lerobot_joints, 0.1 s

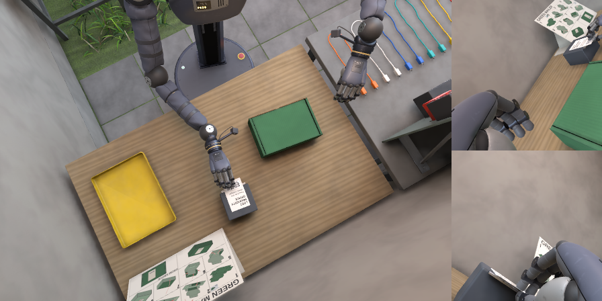R joints 32 9 -41 68 -82 -26 108, 738 -53 77, 86 13 -49, 49 8 87, 0, tips 15 43 123, 20 57 125, 4 57 125, -12 55 122, -27 54 109. L joints 53 96 -61 114 106 -26 -18, 499 393 203, 31 -15 -94, -84 41 -34, 33, tips 15 -23 124, 21 -71 125, 4 -71 126, -12 -72 121, -27 -73 109. Torso joints 675. Base. Camera 775 -76 1174, -15 3 -99, 20 98 0
{"right_j1.pos": 32.4, "right_j2.pos": 9.0, "right_j3.pos": -41.2, "right_j4.pos": 68.1, "right_j5.pos": -82.5, "right_j6.pos": -25.6, "right_j7.pos": 107.8, "right_grip.pos": 0, "right_thumb_x.pos": 15.3, "right_thumb_y.pos": 42.8, "right_thumb_z.pos": 123.1, "right_index_x.pos": 20.4, "right_index_y.pos": 56.6, "right_index_z.pos": 125.0, "right_middle_x.pos": 3.7, "right_middle_y.pos": 57.1, "right_middle_z.pos": 125.5, "right_ring_x.pos": -12.1, "right_ring_y.pos": 54.9, "right_ring_z.pos": 121.6, "right_little_x.pos": -27.5, "right_little_y.pos": 54.2, "right_little_z.pos": 109.4, "left_j1.pos": 53.1, "left_j2.pos": 96.4, "left_j3.pos": -60.7, "left_j4.pos": 113.6, "left_j5.pos": 106.1, "left_j6.pos": -25.6, "left_j7.pos": -18.4, "left_grip.pos": 35, "left_thumb_x.pos": 14.8, "left_thumb_y.pos": -22.7, "left_thumb_z.pos": 124.3, "left_index_x.pos": 21.1, "left_index_y.pos": -71.3, "left_index_z.pos": 124.9, "left_middle_x.pos": 3.9, "left_middle_y.pos": -70.8, "left_middle_z.pos": 125.7, "left_ring_x.pos": -12.3, "left_ring_y.pos": -72.1, "left_ring_z.pos": 121.2, "left_little_x.pos": -27.0, "left_little_y.pos": -73.5, "left_little_z.pos": 109.5, "t1.pos": 674.9, "forward.pos": 0.0, "left.pos": 0.0, "turn_left.pos": 0.0}

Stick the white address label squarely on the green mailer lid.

{"right_j1.pos": 32.3, "right_j2.pos": 8.9, "right_j3.pos": -41.1, "right_j4.pos": 68.1, "right_j5.pos": -82.1, "right_j6.pos": -25.4, "right_j7.pos": 107.5, "right_grip.pos": 0, "right_thumb_x.pos": 16.2, "right_thumb_y.pos": 51.6, "right_thumb_z.pos": 119.3, "right_index_x.pos": 20.2, "right_index_y.pos": 51.9, "right_index_z.pos": 123.5, "right_middle_x.pos": 4.0, "right_middle_y.pos": 51.8, "right_middle_z.pos": 123.5, "right_ring_x.pos": -12.3, "right_ring_y.pos": 52.1, "right_ring_z.pos": 120.7, "right_little_x.pos": -27.5, "right_little_y.pos": 53.9, "right_little_z.pos": 109.4, "left_j1.pos": 53.1, "left_j2.pos": 96.4, "left_j3.pos": -60.6, "left_j4.pos": 113.5, "left_j5.pos": 106.0, "left_j6.pos": -25.7, "left_j7.pos": -18.3, "left_grip.pos": 35, "left_thumb_x.pos": 14.9, "left_thumb_y.pos": -22.4, "left_thumb_z.pos": 124.4, "left_index_x.pos": 21.1, "left_index_y.pos": -71.5, "left_index_z.pos": 125.0, "left_middle_x.pos": 3.9, "left_middle_y.pos": -70.8, "left_middle_z.pos": 125.7, "left_ring_x.pos": -12.3, "left_ring_y.pos": -72.0, "left_ring_z.pos": 121.3, "left_little_x.pos": -27.0, "left_little_y.pos": -73.3, "left_little_z.pos": 109.5, "t1.pos": 674.7, "forward.pos": 0.0, "left.pos": 0.0, "turn_left.pos": 0.0}
